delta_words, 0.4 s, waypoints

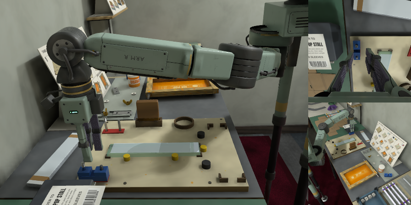R -177 352 520, 0 100 0, 7 0 100, 34. Base. Camera 454, -3 42 91, 100 7 0

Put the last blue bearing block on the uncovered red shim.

R right 8 up 12 away 140 cw 7 open 3 B500500500
